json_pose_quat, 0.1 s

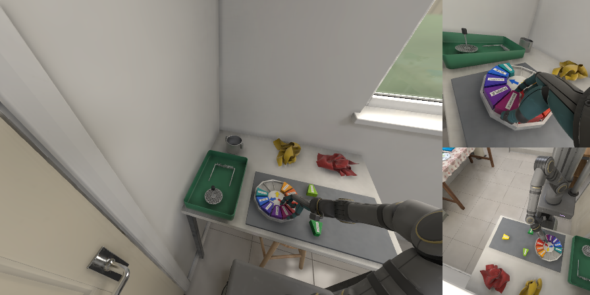R 408 25 43, -25 44 -86, 87 50 0, 30, tips 13 10 105, 13 67 106, 5 37 53. Base. Camera 19 182 704, 70 21 -69, 29 -96 0
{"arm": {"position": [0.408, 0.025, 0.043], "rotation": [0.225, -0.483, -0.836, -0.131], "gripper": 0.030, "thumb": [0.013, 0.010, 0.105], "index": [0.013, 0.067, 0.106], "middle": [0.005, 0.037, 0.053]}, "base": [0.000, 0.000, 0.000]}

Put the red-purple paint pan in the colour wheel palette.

{"arm": {"position": [0.410, 0.024, 0.043], "thumb": [0.013, 0.009, 0.105], "index": [0.013, 0.068, 0.106]}}
